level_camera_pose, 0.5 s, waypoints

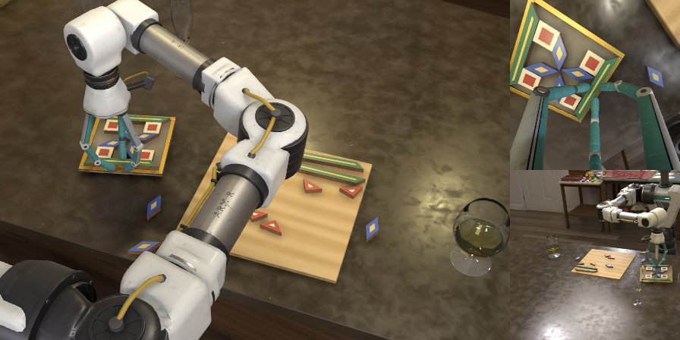R -258 969 960, 2 100 0, -7 0 -100, 21, tips 0 -18 200, 14 8 200, -15 8 200. Base. Camera 1820, 0 72 70, 100 0 0
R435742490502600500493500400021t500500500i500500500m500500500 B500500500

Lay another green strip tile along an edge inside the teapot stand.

R436742490502600500493500400026t500497500i502501500m498501500
